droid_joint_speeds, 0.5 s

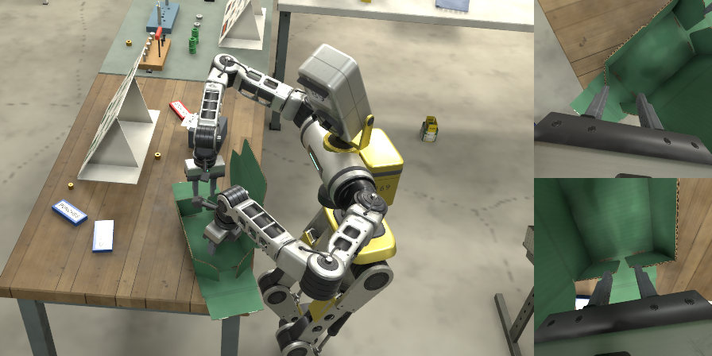R joints 109 37 -107 112 -78 80 -21, 398 -122 945, 1 0 -100, 100 4 1, 39. L joints 104 50 -93 115 -77 77 14, 410 133 992, 10 -26 -96, -78 -62 9, 48. Torso joints 370. Base. Camera 671 1251 2199, -25 -72 -65, -96 26 7

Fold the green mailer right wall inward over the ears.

[0.00, 0.00, 0.00, 0.00, 0.00, 0.00, 0.00, 0.63, -0.38, 0.49, 0.14, -0.01, 0.19, -0.13, -1.72, 0.45, 0.000, 0.000, 0.000, 0.000]
